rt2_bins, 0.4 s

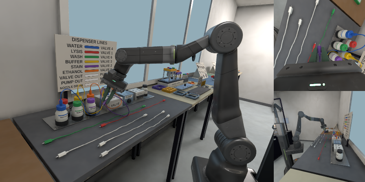R 639 -6 158, 36 13 -92, 93 1 36, 14. Base. Camera 370 615 410, 19 -94 -28, -97 -22 9

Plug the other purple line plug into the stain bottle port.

0 148 113 155 81 125 164 254 128 128 128
